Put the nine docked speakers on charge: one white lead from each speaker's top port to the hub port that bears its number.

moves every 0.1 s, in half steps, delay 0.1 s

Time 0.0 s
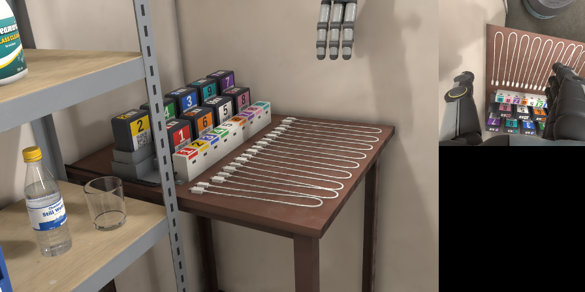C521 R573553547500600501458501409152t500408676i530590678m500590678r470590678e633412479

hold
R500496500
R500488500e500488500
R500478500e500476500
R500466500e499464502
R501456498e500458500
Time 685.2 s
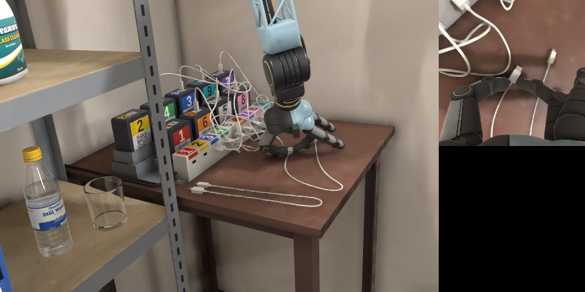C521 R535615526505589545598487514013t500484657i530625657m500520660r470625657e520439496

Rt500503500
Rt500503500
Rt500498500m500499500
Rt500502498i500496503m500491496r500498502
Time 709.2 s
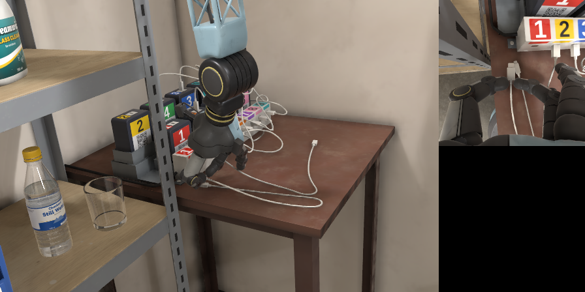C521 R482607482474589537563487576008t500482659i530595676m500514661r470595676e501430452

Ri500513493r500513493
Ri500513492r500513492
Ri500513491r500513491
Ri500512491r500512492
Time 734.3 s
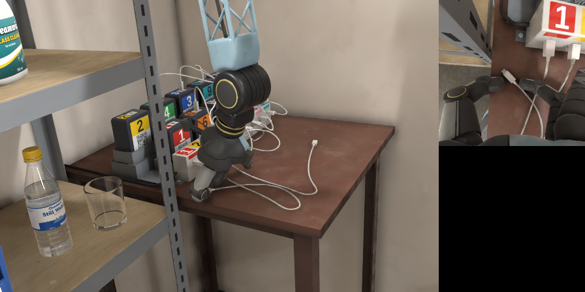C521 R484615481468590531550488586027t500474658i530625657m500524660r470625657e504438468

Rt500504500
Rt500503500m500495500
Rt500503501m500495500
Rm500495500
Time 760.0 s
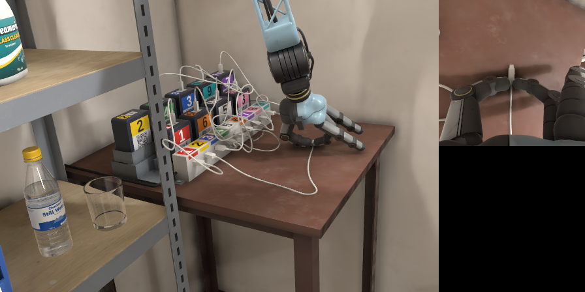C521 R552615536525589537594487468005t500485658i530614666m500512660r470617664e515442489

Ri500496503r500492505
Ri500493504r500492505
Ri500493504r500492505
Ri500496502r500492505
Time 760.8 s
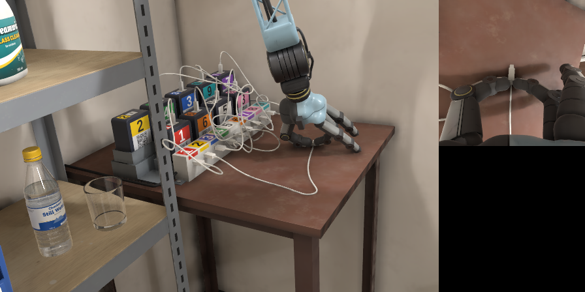C521 R552615536526589537594486468004t500484658i530601674m500512660r470608670e514442488

Ri500513492r500512491
Ri500512491r500512490
Ri500511491
hold
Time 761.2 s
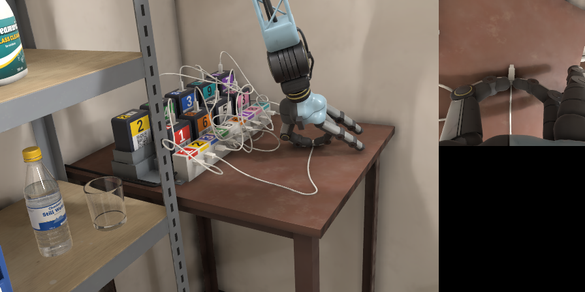C521 R552615536525589537594487468004t500485658i530617664m500512660r470621660e515442489

Ri500508493r500501499
hold
hold
hold
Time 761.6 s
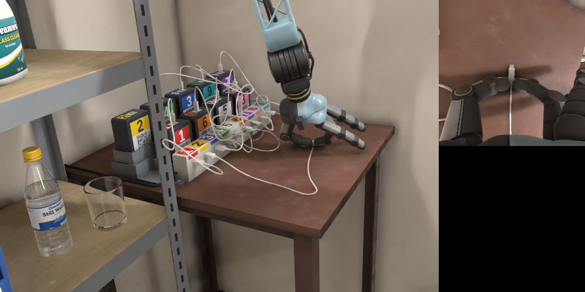C521 R552615536525589537594487468004t500485658i530626656m500512660r470624657e515442489

R501494498
R501484494
R497472483
R492462471
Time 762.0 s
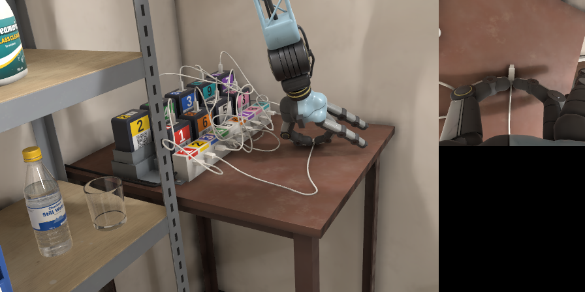C521 R552613535525589537594487468004t500484658i530626656m500512660r470624657e515440489

R487450451497502501500
R478442431496506503500
R473446415494510504500e479438434
R467458405491510504500e475448425
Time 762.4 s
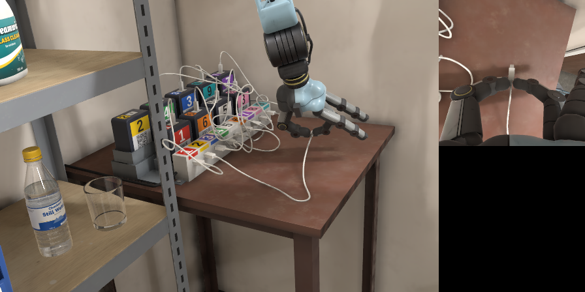C521 R548602521525591535593488466004t500484658i530626655m500512660r470624657e513427480

R460476402488512505500e469466415
R459488403489512504500e465482409
R466496420492510503500e467496414
R474498440495506502500e473500428
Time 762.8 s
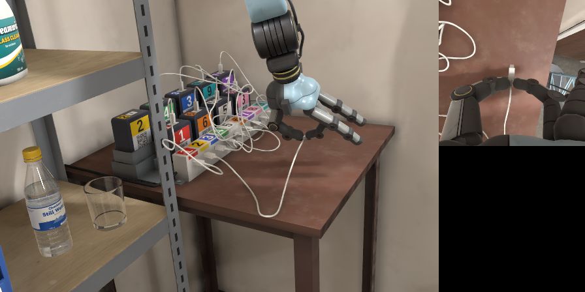C521 R540598502524593527591488459004t500484658i530626655m500512660r470624657e507421464

R478500454496506500500e475504429
R480500454496506500500e470512407
R475500447495506502500e465518378
R471498437495506502500e467522361
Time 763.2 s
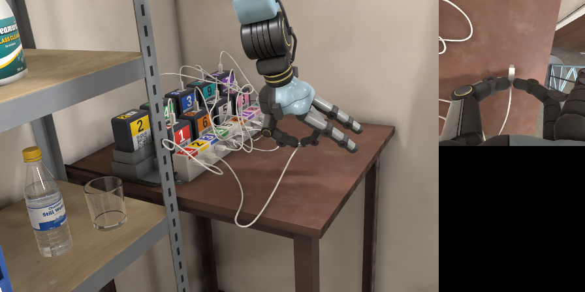C521 R535598493524594523589488456004t500484658i530626655m500512660r470624657e502423447

R472498430493508501500e476522365
R467498419488510505500e489502405
R460496411481512511500e505474476
R455498406475512514500e514460529
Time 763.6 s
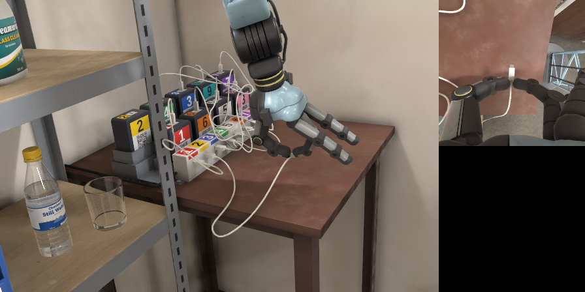C521 R529598476522597514586488451004t500484658i530626655m500512660r470624657e499423429

R451502406473508513500e515462550
R445506403475506514500e513474549
R441508404475506514500e510484538
R442512406478504513500e505496525
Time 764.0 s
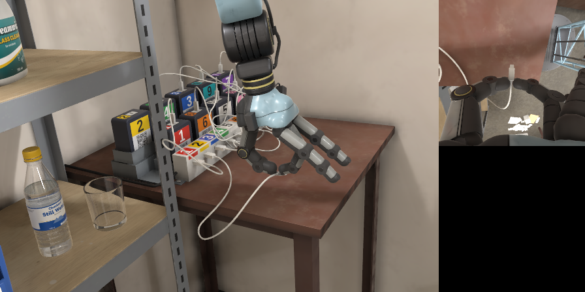C521 R518599457513599497585487449004t500484658i530626655m500512660r470624657e501418436

R441516408478504513500e501504521
R453532425480504513500e494528521
R469558451484504510500e485558521
R484568479489502508500
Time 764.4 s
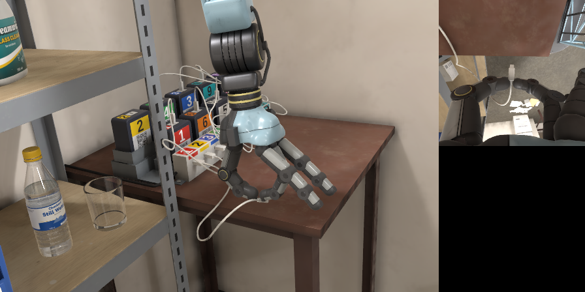C521 R509603442506599485585487448004t500484658i530626655m500512660r470624657e501419438

R494558495
R499534502
hold
hold
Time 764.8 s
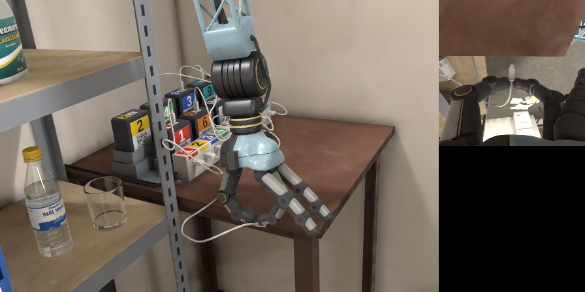C521 R508614440503598482585488448004t500484658i530626655m500512660r470624657e498431440

hold
hold
R505500507
R510502516
R514502521
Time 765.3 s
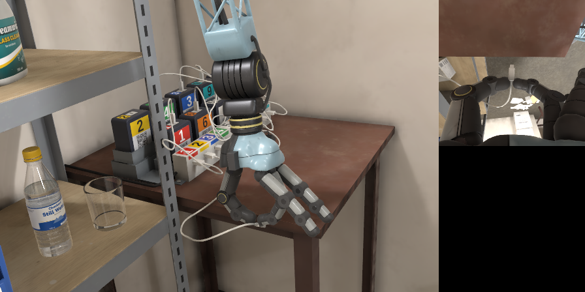C521 R508614441503598482585488448004t500484658i530626655m500512660r470624657e498431440

R514500521503500504500
R513494520505500503500
R510490516511500501500
R508488515513500497500
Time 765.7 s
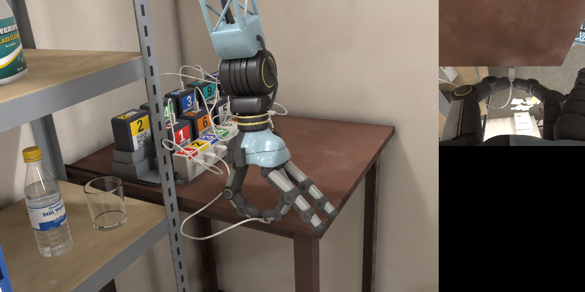C521 R511613445502599483585490448004t500484658i530626655m500512660r470624657e498432439

R510492512515498496500
R506496510513498496500
R504498506512500495500
R502500505
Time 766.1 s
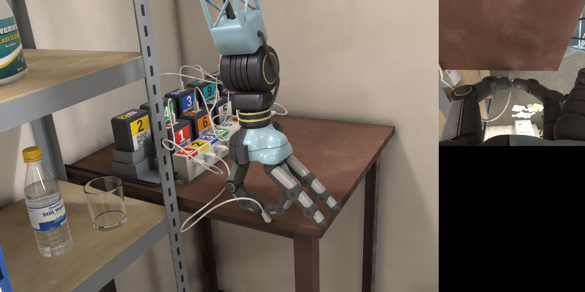C521 R512612447504600493585493448004t500484659i530626655m500512660r470624657e497430430

R501498503
R498492495
R493480487
R488460487
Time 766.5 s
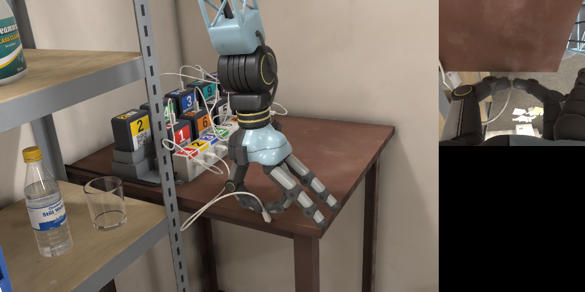C521 R512611447505600495585493447004t500484659i530626655m500512660r470624657e498428430

R487440494
R494424513e532416556
R499416529e541410574
R506418546497494501500e543414566
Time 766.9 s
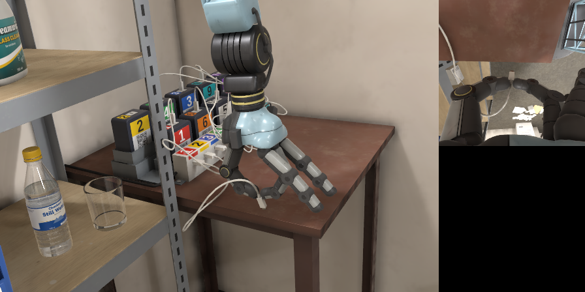C521 R510598448505600495585493448004t500484659i530626655m500512660r470624657e503413438

R511424559494486504500e543426557
R516432566488478505500
R515436568484472510500
R514440570483468512500
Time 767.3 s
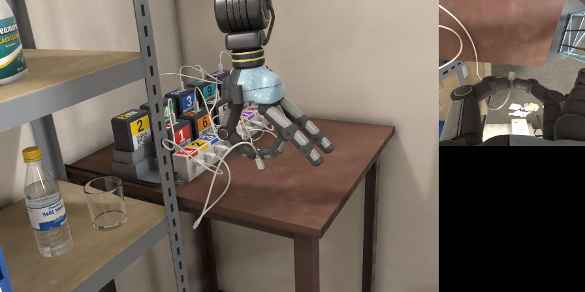C521 R512585457503600492589494455004t500484659i530626655m500512660r470624657e510402447

R510442570482466513500e548456573
R505444572483466512500e540462554
R499444578487464509500
R493444581493462505500
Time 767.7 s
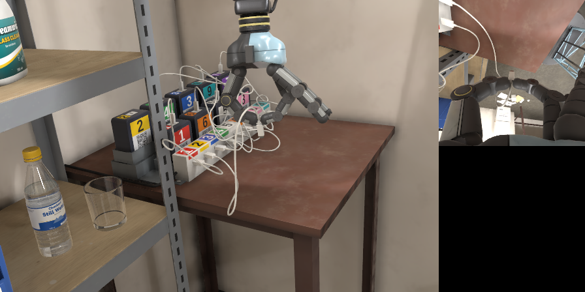C521 R514571473498598479598498481004t500484659i530626655m500512660r470624657e521391461

R488444583496460503500
R473446585499470497500
R459448587504484493500
R448458577504494491500
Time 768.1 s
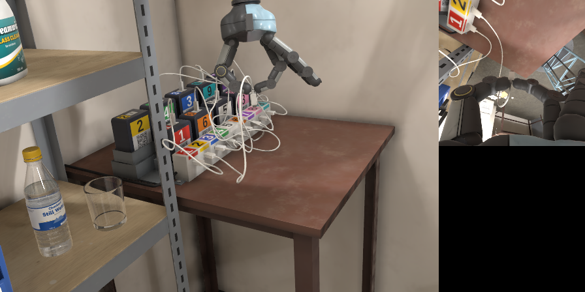C521 R511560490503597477600498505004t500484659i530626655m500512660r470624657e521388458

R445470562504498493500
R459482542
hold
R496500503
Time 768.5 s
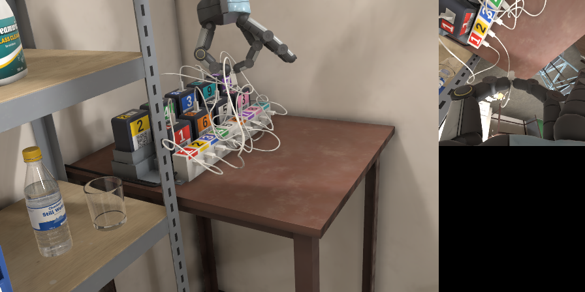C521 R502554502507597479600494506004t500484659i530626655m500512660r470624657e519391456

hold
R498500499
hold
hold
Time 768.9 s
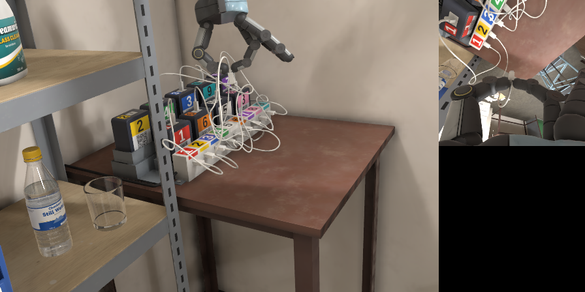C521 R501554502507598479600494506004t500484659i530626655m500512660r470624657e519391456

hold
hold
hold
R479498512
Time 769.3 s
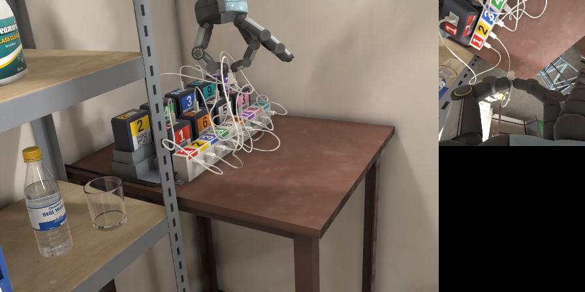C521 R501554502507598479600494506004t500484659i530626655m500512660r470624657e519391456

R455496527499500502500
R430494541488504505500
R421494550479512510500
R420496549476520513500
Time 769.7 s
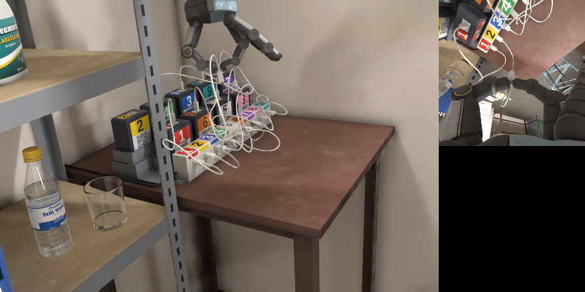C521 R493553506505597477600496505004t500484659i530626655m500512660r470624657e517394458

R420498543477528511500
R417502532480534508500
R412506530484536505500e493552541
R407510530489538504500e487554527
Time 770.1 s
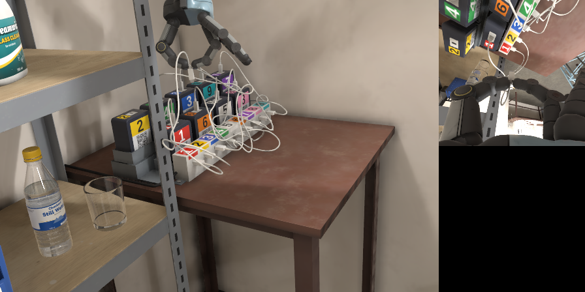C521 R475553515493592461599501485004t500484659i530626655m500512660r470624657e517407473

R404514526495538502500e482552513
R406524518501538498500
R410534511506538496500
R421546505509532496500
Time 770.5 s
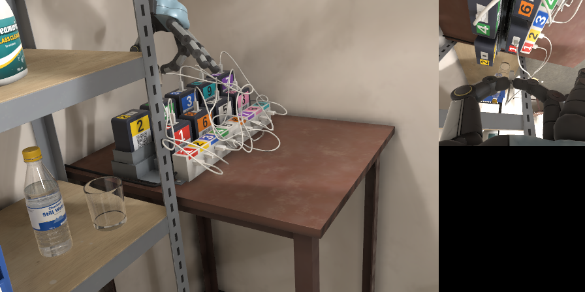C521 R456556519484591462592499460004t500484659i530626655m500512660r470624657e512418473

R434548503511524496500
R458546504508514497500
R474538503
R489522504
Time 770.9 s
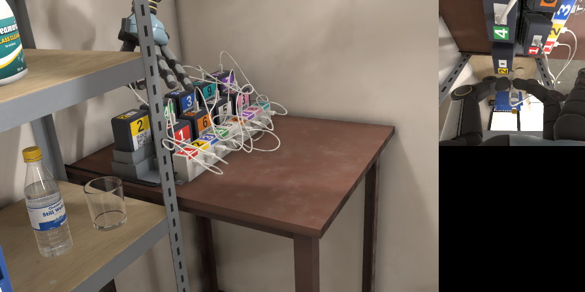C521 R444565520482593469585499448004t500484659i530626655m500512660r470624657e508427471

hold
R500498500
hold
hold
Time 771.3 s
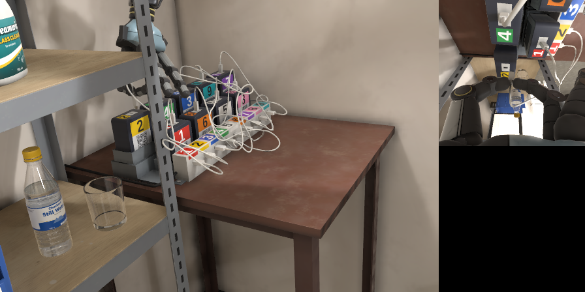C521 R443567521482593469585499448004t500484659i530626655m500512660r470624657e508428471

hold
R490504502508502506500
R482508504513504509500
R483510503514506507500
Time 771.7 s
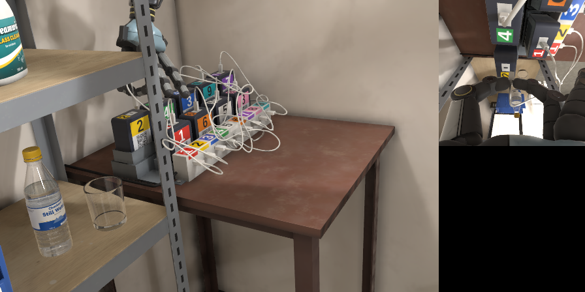C521 R442568521479594472585503447004t500484659i530626655m500512660r470624657e508427470

R490510502509504504500
R495508502
R499504502502500501500
hold
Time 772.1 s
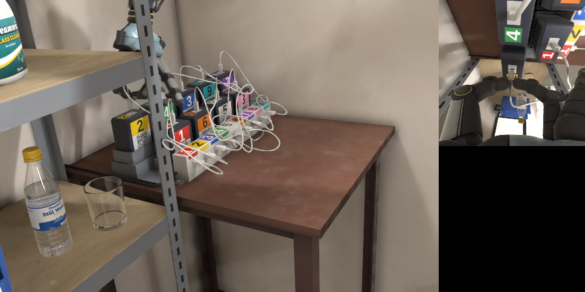C521 R439569522476594478583508445004t500484659i530626655m500512660r470624657e507426469

hold
hold
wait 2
R501502498
hold
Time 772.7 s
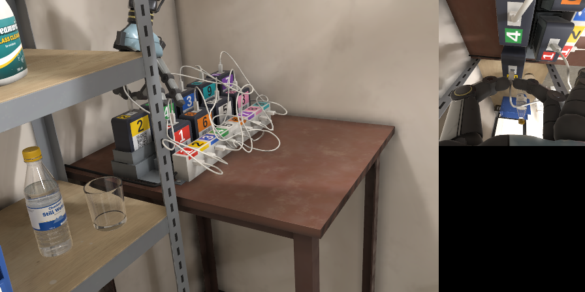C521 R440569522476594478583509445004t500484659i530626655m500512660r470624657e507426469

R500502500
hold
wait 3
R502502501
hold
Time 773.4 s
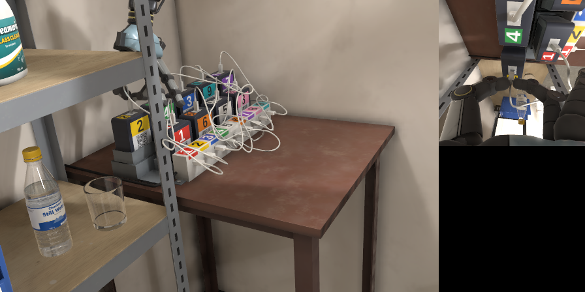C521 R439570522476594478583509445004t500484659i530626655m500512660r470624657e507427469

hold
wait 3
R499498502
hold
hold
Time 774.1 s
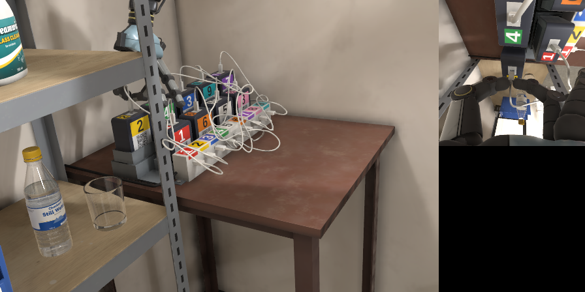C521 R439570522476594478583509445004t500484659i530626655m500512660r470624657e507427469

R502500501
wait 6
R501500498
hold
R501502498
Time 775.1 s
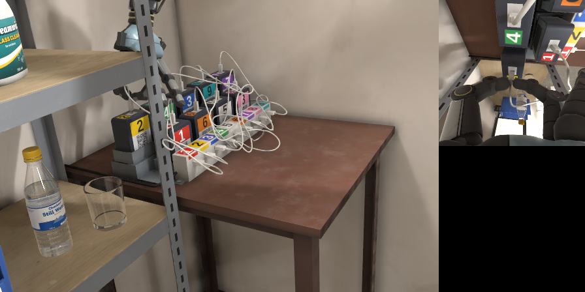C521 R440570522476594478583509445004t500484659i530626655m500512660r470624657e507427469

R500506500
R502508501
hold
hold
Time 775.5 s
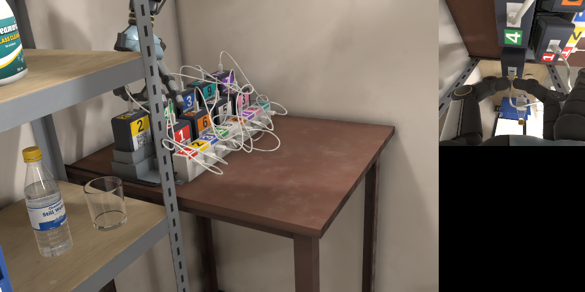C521 R440570522476594478583509446004t500484659i530626655m500512660r470624657e507427469

hold
hold
hold
R500500500
R500496500
